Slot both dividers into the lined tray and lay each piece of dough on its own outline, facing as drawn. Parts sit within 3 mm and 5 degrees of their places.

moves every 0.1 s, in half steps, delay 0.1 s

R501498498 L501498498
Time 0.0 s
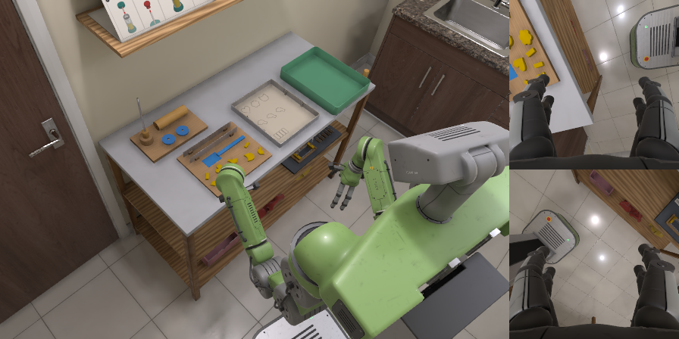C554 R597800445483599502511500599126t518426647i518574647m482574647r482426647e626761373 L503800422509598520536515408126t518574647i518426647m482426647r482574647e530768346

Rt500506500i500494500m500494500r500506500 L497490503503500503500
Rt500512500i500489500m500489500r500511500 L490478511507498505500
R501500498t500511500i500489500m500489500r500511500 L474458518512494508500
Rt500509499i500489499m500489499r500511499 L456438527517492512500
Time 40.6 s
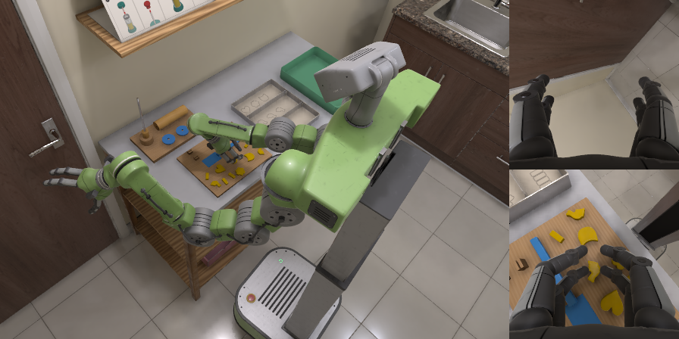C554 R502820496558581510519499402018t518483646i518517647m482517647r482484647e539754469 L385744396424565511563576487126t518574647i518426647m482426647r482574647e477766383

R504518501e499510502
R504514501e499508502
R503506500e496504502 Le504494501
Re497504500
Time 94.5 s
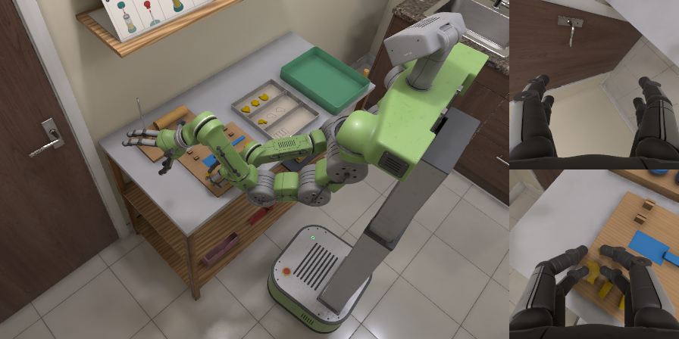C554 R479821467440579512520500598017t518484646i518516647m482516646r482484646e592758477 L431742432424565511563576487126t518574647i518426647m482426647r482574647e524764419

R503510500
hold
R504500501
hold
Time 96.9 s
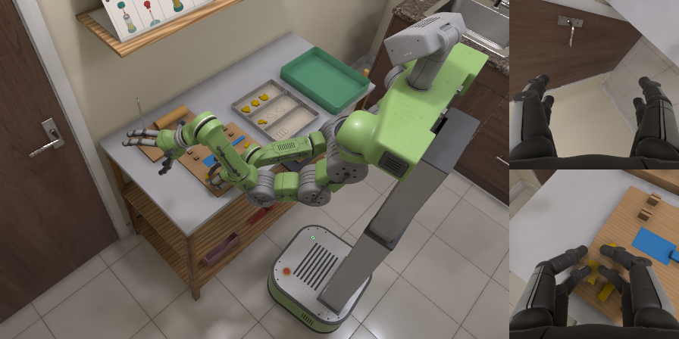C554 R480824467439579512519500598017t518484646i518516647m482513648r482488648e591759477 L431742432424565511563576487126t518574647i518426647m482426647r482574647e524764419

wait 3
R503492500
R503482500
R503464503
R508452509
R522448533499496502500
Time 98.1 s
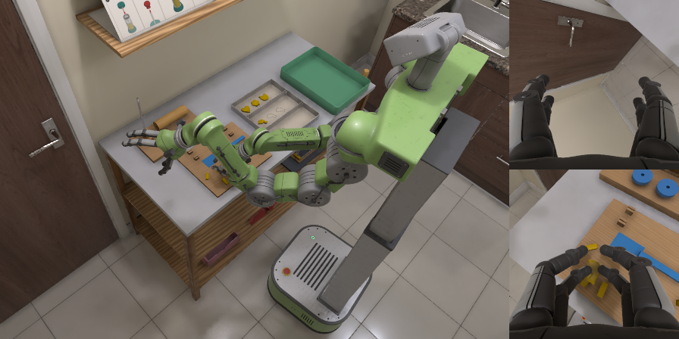C554 R486812477439578509515500599017t518484646i518516647m482513648r482488647e602759483 L431742432424565511563576487126t518574647i518426647m482426647r482574647e524764419

R562504599500492500500
R563504597500492500500
R561502596500490500500
R560502598501490498500
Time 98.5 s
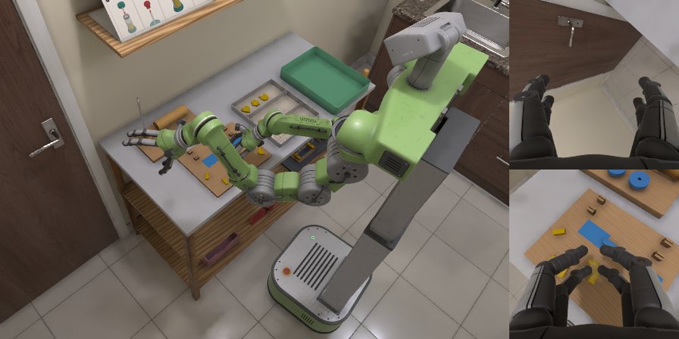C554 R499812497438578504508501600017t518484646i518516647m482513648r482489647e615761490 L431742433424565511563576487126t518574647i518426647m482426647r482574647e524764419

R557502601501490498500
R549504604501490498500
R538502608502492501500
R536504609500492500500
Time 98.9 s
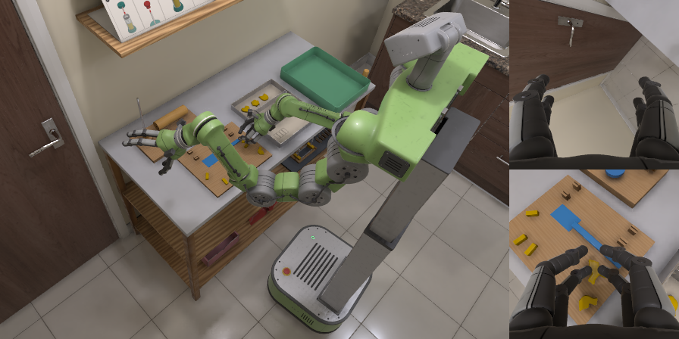C554 R511813518438579500500500600017t518484646i518516647m482513648r482489647e623762494 L431742432424565511563576487126t518574647i518426647m482426647r482574647e524764419

R540504607500492500500
R549502602501490498500
R560502598503490500500
R568502594502492501500
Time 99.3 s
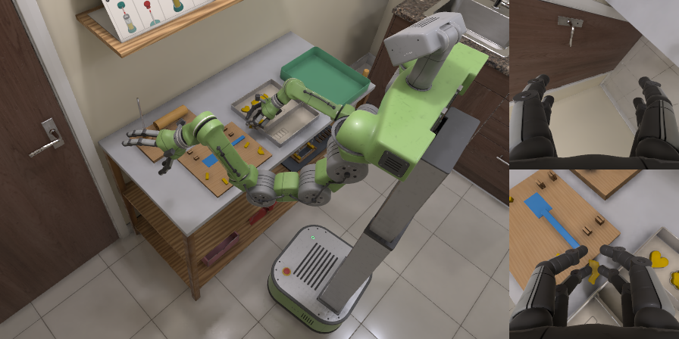C554 R519814540438579495493501600017t518484646i518516647m482513648r482489647e622762500 L431742433424565511563576487126t518574647i518426647m482426647r482574647e524764419

R574504586500492500500
R576502575500492500500
R573500562501492498500
R562502553501494498500
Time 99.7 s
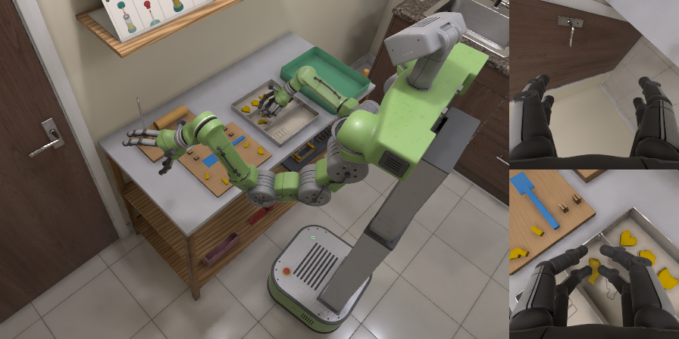C554 R533815558438578492487500599017t518484646i518516647m482513648r482489647e624762506 L432742433424564511563576487126t518574647i518426647m482426647r482574647e524764419

R549502547501494498500
R535500539
R523500529500496500500
R513500516
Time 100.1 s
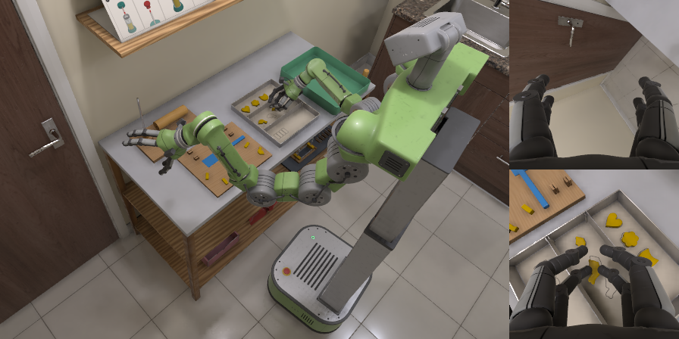C554 R544815568439578489483500598017t518484646i518516647m482513648r482489647e625761510 L431742433424565511563576487126t518574647i518426647m482426647r482574647e524764419

hold
hold
hold
hold
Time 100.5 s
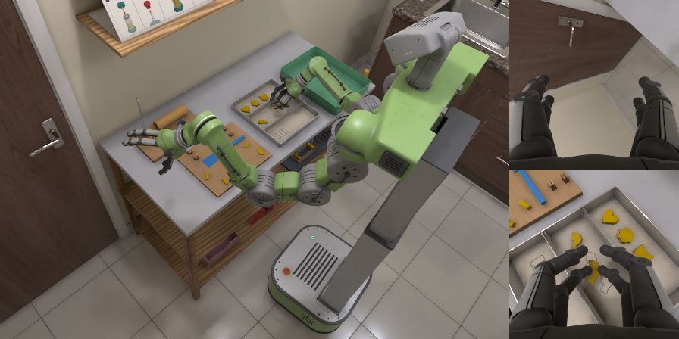C554 R545815570439578489481500598017t518484646i518516647m482513648r482489647e625761512 L431742433424565511563576487126t518574647i518426647m482426647r482574647e524764419

R501500498
R500500497
hold
hold
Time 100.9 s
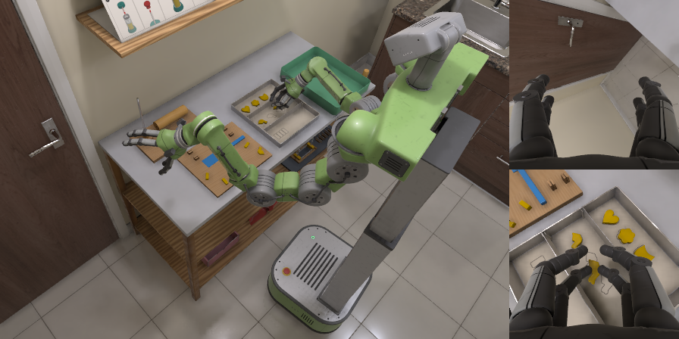C554 R545815570439578489481500598017t518484646i518516647m482513648r482489647e624761512 L431742433424565511563576487126t518574647i518426647m482426647r482574647e524764419

hold
R511506509
R518516522
R523524532
R524528535
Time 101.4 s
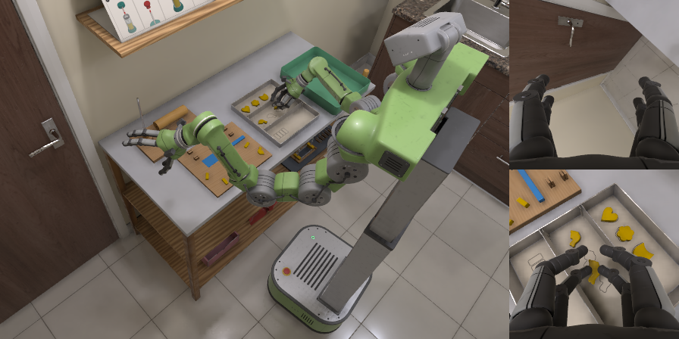C554 R547817572439578488481500598017t518484646i518516647m482513648r482489647e624762513 L431742432424565511563576487126t518574647i518426647m482426647r482574647e524764419

R520532526501500498500
R513532516
R508528506
R504518501
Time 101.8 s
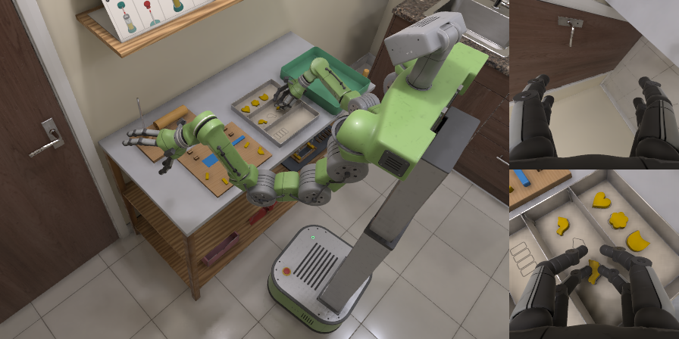C554 R550823577439579488481500598017t518484646i518516647m482513648r482489647e624763517 L431742433424565511563576487126t518574647i518426647m482426647r482574647e524764419

R503510497
R501502498
hold
hold
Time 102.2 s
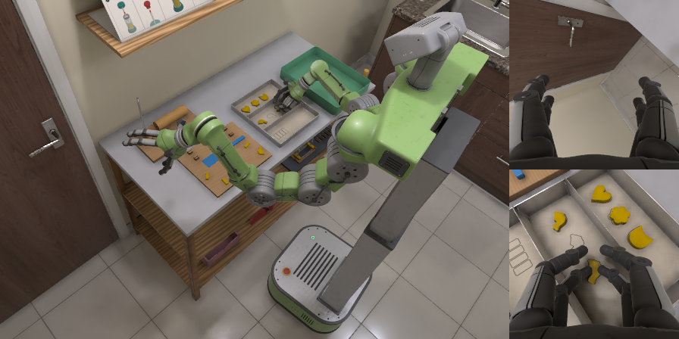C554 R550826577439579489481499598017t518484646i518516647m482513648r482489647e624764517 L432742433424564511563576487126t518574647i518426647m482426647r482574647e524764419

Rm500504500r500497500
Rm500503499
hold
Rm500504500r500497499
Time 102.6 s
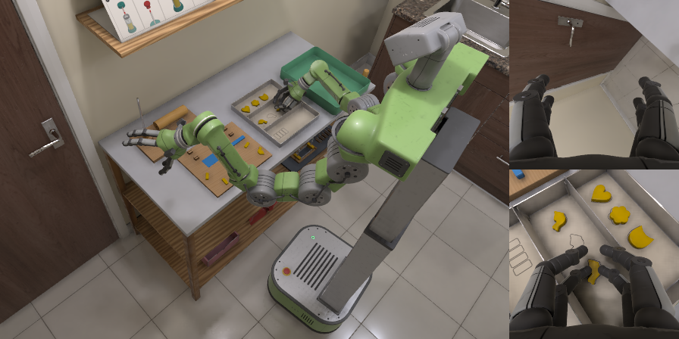C554 R550826578440579489481499598017t518484646i518516647m482514647r482488647e624764517 L431742433424565511563576487126t518574647i518426647m482426647r482574647e524764419

Rm500503501r500497499
Rm500501501r500496500
hold
hold
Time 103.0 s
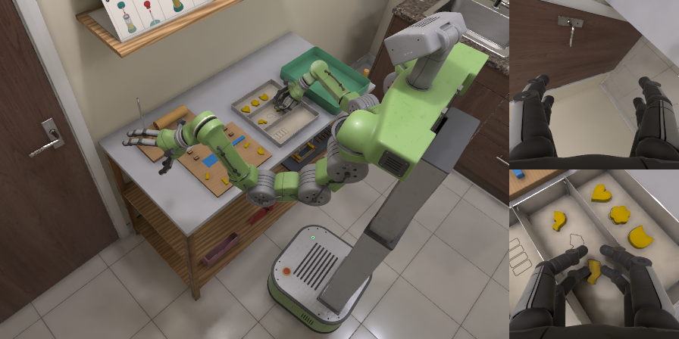C554 R550826577440579489481500598017t518484646i518516647m482517648r482484646e624764517 L431742433424565511563576487126t518574647i518426647m482426647r482574647e524764419

Rm500500499
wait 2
R501480498
R501460498500498500500m500501500
R501446496500488500500
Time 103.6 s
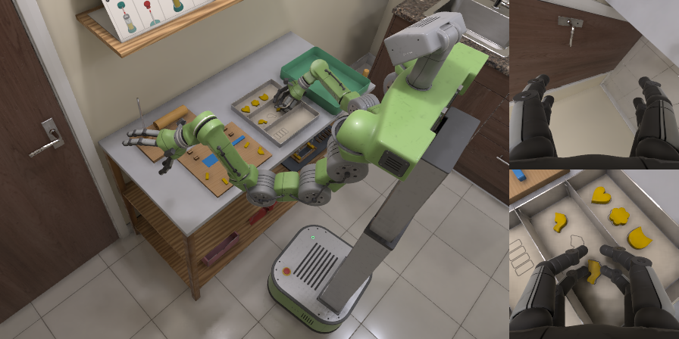C554 R550824578439579489481499598017t518484646i518516647m482517647r482483647e624764517 L431742433424565511563576487126t518574647i518426647m482426647r482574647e524764419

R499448489500478500500
R493454474500468500500
R487466459500464500500
R485480449497462500500
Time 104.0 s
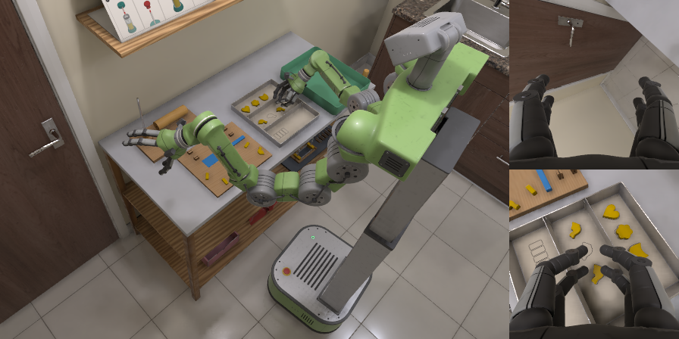C554 R549814573442579479465499594017t518484646i518516647m482518647r482483647e623759519 L432742433424564511563576487126t518574647i518426647m482426647r482574647e524764419

R484488446497462500500
R484494443500460500500
R484498443500460500500
R483500442499462502500
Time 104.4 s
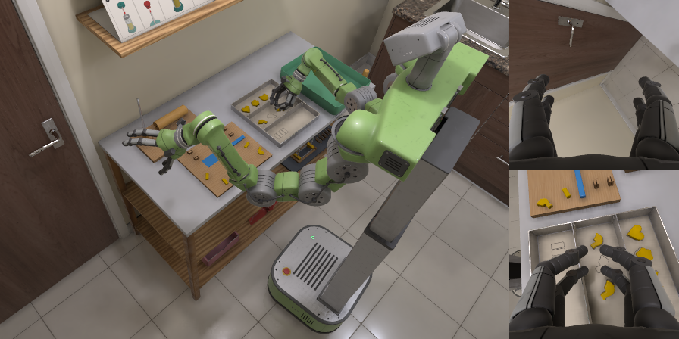C554 R546812562450579464441499580017t518484646i518516647m482518647r482483647e619757520 L431742433424565511563576487126t518574647i518426647m482426647r482574647e524764419

R483498442499462502500
R484498443500462500500
R483498445500462500500
R483500442498462499500
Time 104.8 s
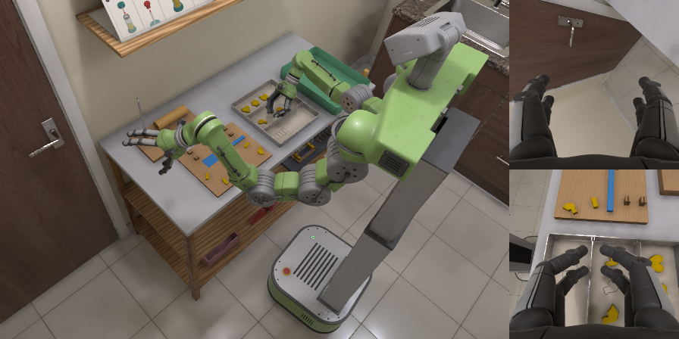C554 R542812550462579452421499561017t518484646i518516647m482518647r482483647e615755520 L431742433424565511563576487126t518574647i518426647m482426647r482574647e524764419

R483498442498462499500
R483498442500462500500
R483498442500460500500
R483498442500460500500
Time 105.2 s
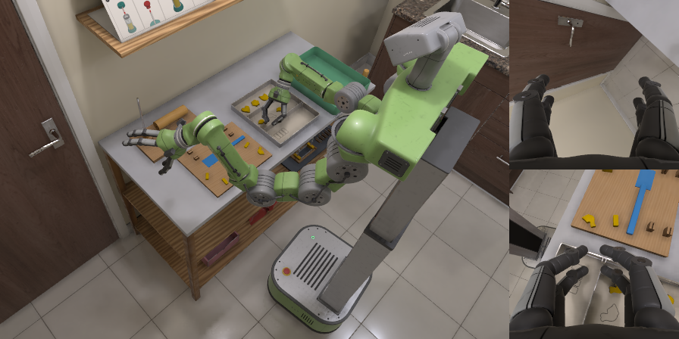C554 R538812538477579443407500537017t518484646i518516647m482518647r482483647e609753519 L431742433424565511563576487126t518574647i518426647m482426647r482574647e524764419

R483500442500462500500
R484502443499462502500
R484504443499462502500
R483506442500462500500
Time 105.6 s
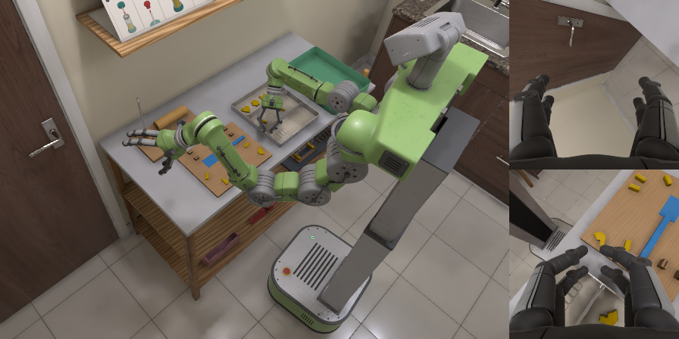C554 R535812526494579439401500510017t518484646i518516647m482518647r482483647e601751518 L431742433424565511563576487126t518574647i518426647m482426647r482574647e524764419

R483508442500464500500
R486510447500466500500
R488510454500468500500
R490508461500474500500
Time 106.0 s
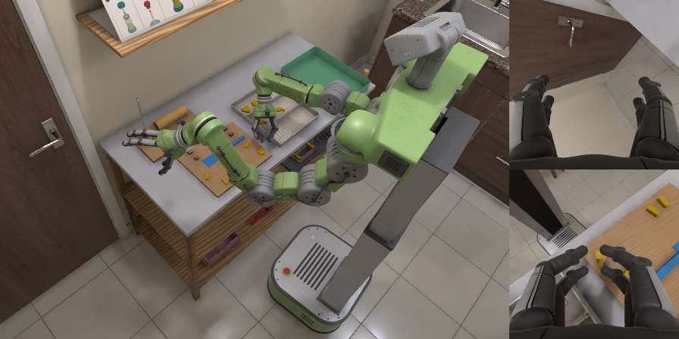C554 R531815514510579439401500484017t518484646i518516647m482518647r482483647e593750516 L431742433424565511563576487126t518574647i518426647m482426647r482574647e524764419

R492508468500478500500
R495506475499484502500
R497504482499488502500
hold
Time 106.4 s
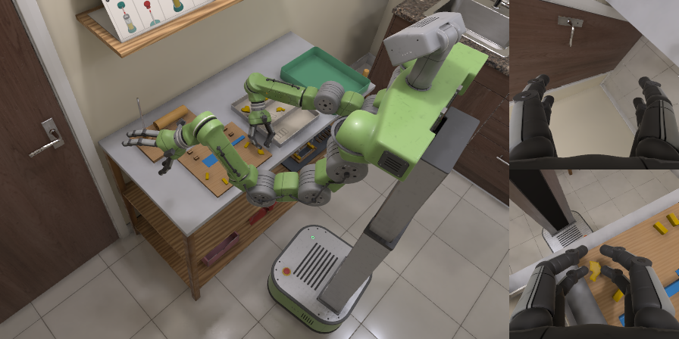C554 R529816508519578441405500470017t518484646i518516647m482518647r482483647e586749513 L431742432424565511563576487126t518574647i518426647m482426647r482574647e524764419

hold
R503498500
hold
R503500500
R504510501
R503522503502500501500e499526502 Le499498502
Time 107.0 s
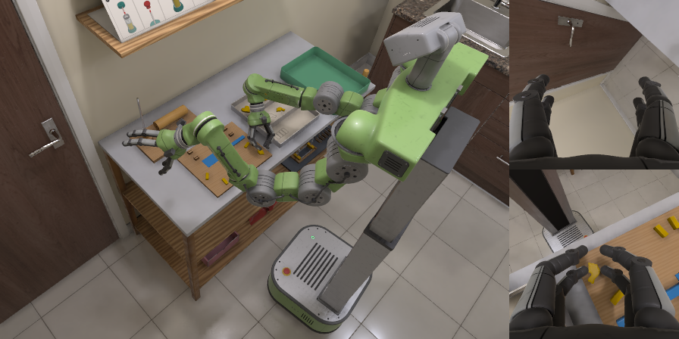C554 R529817507520578441405500468017t518484646i518516647m482518647r482483647e586749513 L431742433424565511563576487126t518574647i518426647m482426647r482574647e524764419

R503528503e499532502 Le499496502
R504526501
R504518501
R503512500
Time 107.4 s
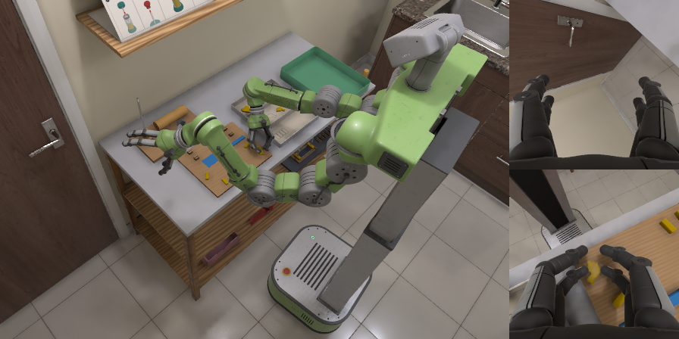C554 R529822508519579442405500468017t518484646i518516647m482518647r482483647e586754513 L431742433424565511563576487126t518574647i518426647m482426647r482574647e524764419

hold
R503500500
hold
hold
hold
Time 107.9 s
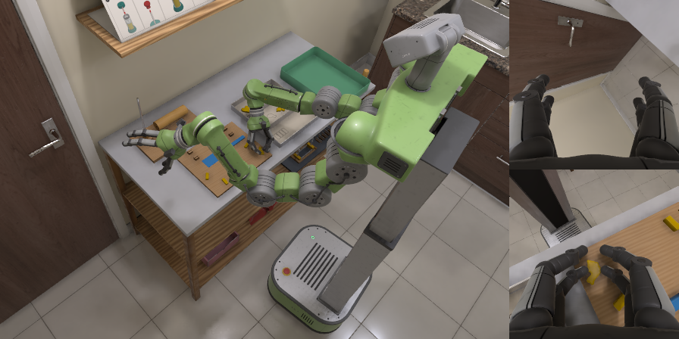C554 R529824508519579442405500468017t518484646i518516647m482518647r482483647e586755513 L431742432424565511563576487126t518574647i518426647m482426647r482574647e524764419

hold
R504498501
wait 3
Rm500497501r500503501
hold
Rm500497500
Rm500495499r500505499
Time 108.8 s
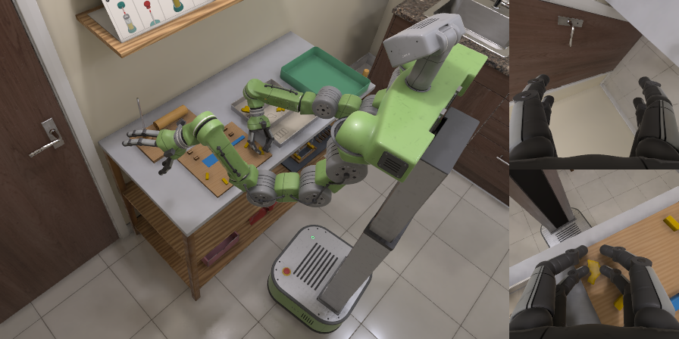C554 R529824508519579442405500468017t518484646i518516647m482516648r482485648e586755513 L431742433424565511563576487126t518574647i518426647m482426647r482574647e524764419

Rm500495499r500505499
Rm500495499
Rm500495499r500505499
Rr500506498
Rm500494498r500507498
Rm500493497
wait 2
R504492501 Le508492499
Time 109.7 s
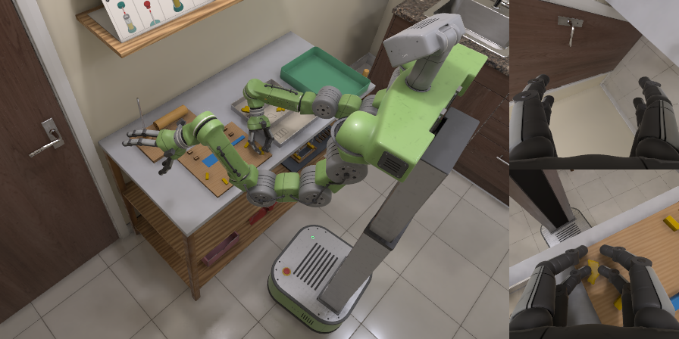C554 R529824508519579442405500468017t518484646i518516647m482513648r482487648e586755513 L431742432424565511563576487126t518574647i518426647m482426647r482574647e524764419

R504482501
R504466501
R506460502500502500500e506490499
R504458511500514500500e516498503
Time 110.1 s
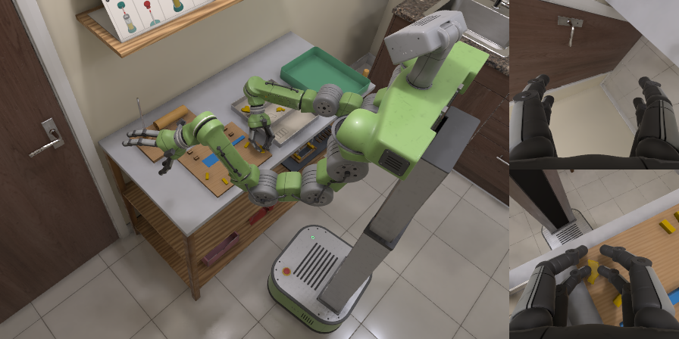C554 R529819508519579442405500468017t518484646i518516647m482513647r482487648e586752513 L431742433424565511563576487126t518574647i518426647m482426647r482574647e525763419

R508468519500526500500
R511476527498534499500
R514482534498536499500
R513488538500538500500
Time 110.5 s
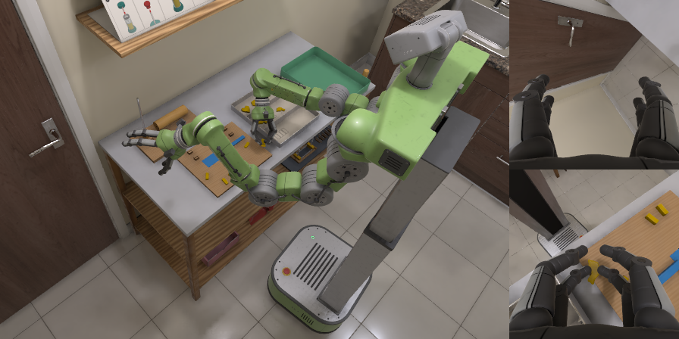C554 R530813512508579439401500487017t518484646i518516647m482512647r482488648e592752514 L431742432424565511563576487126t518574647i518426647m482426647r482574647e525763419

R513494538500538500500
R511498537500538500500
R510498539500538500500
R511500537500538500500
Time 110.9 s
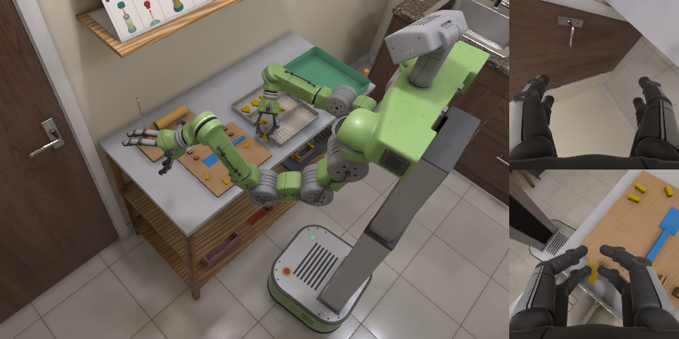C554 R532812520491579439401500514017t518484646i518516647m482512647r482488648e600754515 L431742433424565511563576487126t518574647i518426647m482426647r482574647e525763419

R513502538500538500500
R513502538500538500500
R513502538500538500500
R512502536500538500500
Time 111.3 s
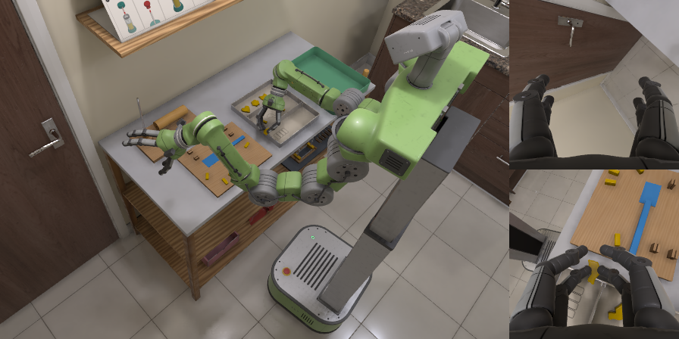C554 R533812528475579444409501541017t518484646i518516647m482512647r482488648e607757514 L431742433424565511563576487126t518574647i518426647m482426647r482574647e525763419

R511502537502538501500
R511502537502538501500
R511500537500538500500
R511502534500538500500
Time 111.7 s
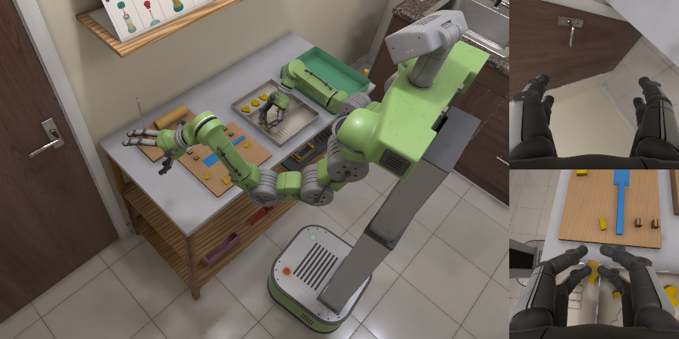C554 R535813537461579453423500564017t518484646i518516647m482512647r482488648e614760512 L431742433424565511563576487126t518574647i518426647m482426647r482574647e525763419

R509502536500538500500
R509502536500538500500
R511502537500538500500
R511502534502538501500
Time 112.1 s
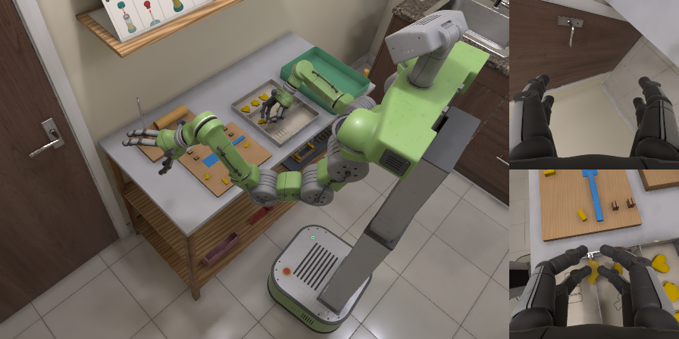C554 R536814545450579465444501583017t518484646i518516647m482512647r482488648e619761510 L431742433424565511563576487126t518574647i518426647m482426647r482574647e525763419

R511500534502536501500
R509500533500534500500
R507502529500532500500
R507502523500528500500
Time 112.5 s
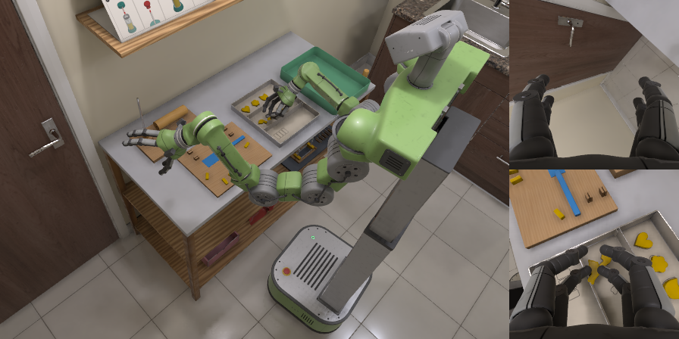C554 R537814552442579479467501594017t518484646i518516647m482512647r482488648e623763507 L431742433424565511563576487126t518574647i518426647m482426647r482574647e525763419

R506500521502522501500
R505500517502516501500
R504500511500512500500
R503500505500508500500
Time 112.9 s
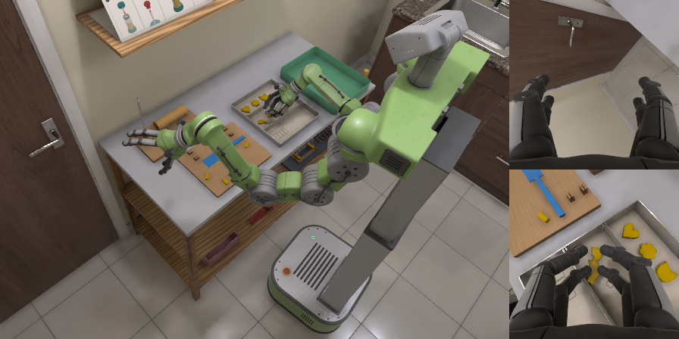C554 R538814557440579488481500598017t518484646i518516647m482512647r482488648e625764505 L431742433424565511563576487126t518574647i518426647m482426647r482574647e525763419

hold
R503498500
hold
R503500503
R503506513500498500500
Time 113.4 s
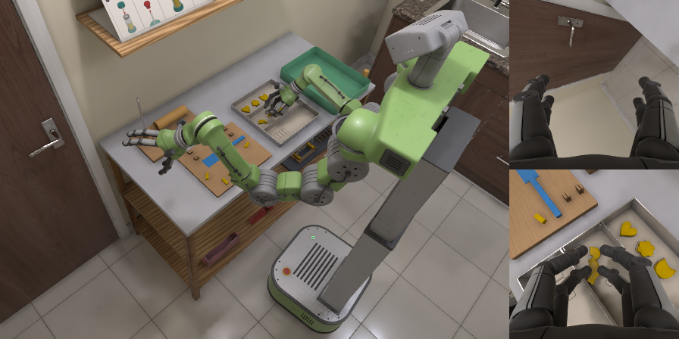C554 R538814557439579490483500599017t518484646i518516647m482512647r482488648e626764504 L431742433424565511563576487126t518574647i518426647m482426647r482574647e525763419

R504516527
R507524536501498498500
R507530539501496498500
R506532533
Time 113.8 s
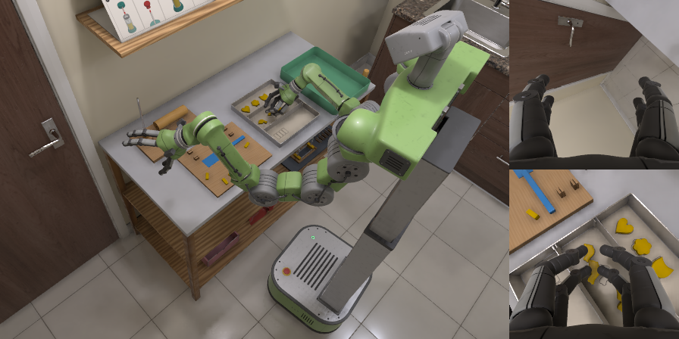C554 R539818562440579489482500598017t518484646i518516647m482512647r482488648e624764508 L431742433424565511563576487126t518574647i518426647m482426647r482574647e525763419

R504534521
R504528508
R504520501
R504510498
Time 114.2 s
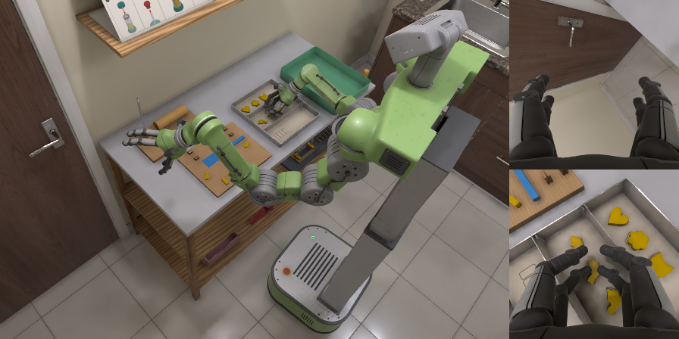C554 R539825567440579488481500598017t518484646i518516647m482512647r482488648e622766512 L431742433424565511563576487126t518574647i518426647m482426647r482574647e525763419

hold
hold
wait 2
R500498500
hold
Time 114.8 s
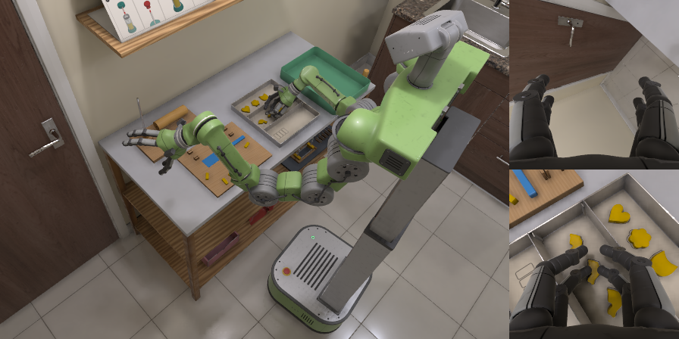C554 R539826567440579488481500598017t518484646i518516647m482512647r482488648e622766512 L431742433424565511563576487126t518574647i518426647m482426647r482574647e525763419

hold
R501500498
hold
hold
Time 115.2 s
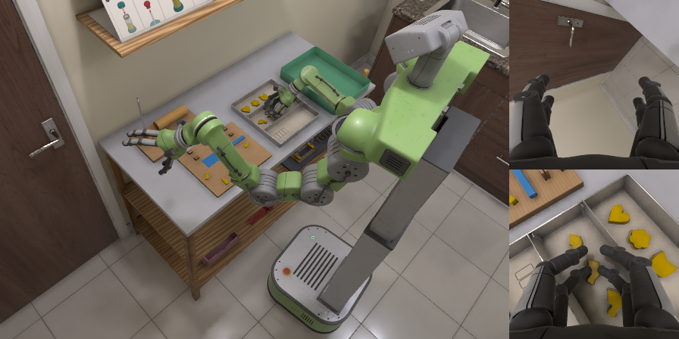C554 R539826567440579488481500598017t518484646i518516647m482512647r482488648e622766512 L431742433424565511563576487126t518574647i518426647m482426647r482574647e525763419

Rm500503499r500497499
hold
hold
Rm500505501r500495501
Rm500503501r500496500
